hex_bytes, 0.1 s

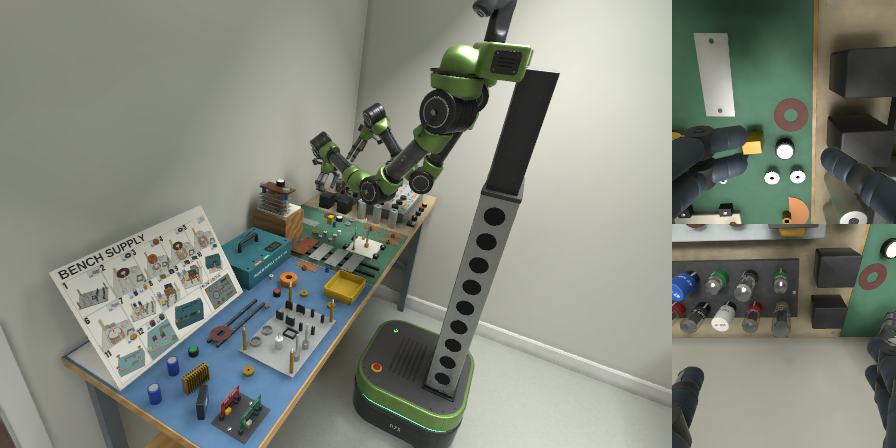R 141 491 1687, -32 92 20, -39 6 -92, 126, tips 0 -75 146, 12 74 147, -12 74 147. L 18 625 1533, 0 100 1, 57 -1 82, 53, tips 0 36 133, 12 -34 134, -12 -34 134. Base. Camera 1556, 4 46 89, 100 -9 0

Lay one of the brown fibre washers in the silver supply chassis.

7E580581C80080080000080080080080080080080080080081E7F681280080080095F80080080080080080080080080088E811803
